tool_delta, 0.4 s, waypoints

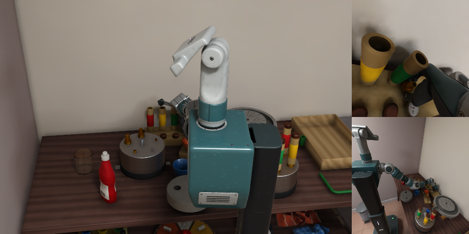R 53 1145 1827, 0 100 0, 36 0 93, 23, tips 15 27 124, 24 66 125, 6 65 125, -9 40 61, -21 40 55. Base. Camera 2010, 0 51 86, 100 -1 0

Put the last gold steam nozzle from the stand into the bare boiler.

R500500476500500491486t501513497i499493498m500496498r499500497l500500498 B500500500
